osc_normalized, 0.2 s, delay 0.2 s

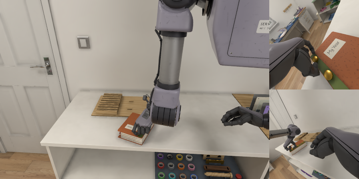R 212 -17 194, -19 83 -53, 92 34 20, 4, tips 15 37 125, 21 57 125, 5 57 125, -12 57 122, -30 58 110. L 205 358 56, 0 0 -100, 87 -49 0, 18, tips 15 -24 109, 23 -70 110, 5 -43 74, -11 -40 66, -27 -37 59. Base. Camera -503 195 690, 85 24 -46, 26 -97 -2

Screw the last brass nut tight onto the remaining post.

[0.000, 0.000, 0.000, 0.000, 0.000, 0.000, 0.91, 0.000, 0.000, 0.000, 0.000, 0.000, 0.000, 0.000, 0.000, 0.000, 0.000, 0.000, 0.000, 0.000, 0.000, 0.000, 0.000, 0.000, -0.004, 0.000, 0.000, 0.000, 0.78, 0.000, 0.000, 0.000, -0.002, 0.016, 0.000, 0.000, 0.000, 0.000, 0.000, 0.000, 0.000, 0.000, 0.000, 0.000, 0.000, 0.000, 0.000]
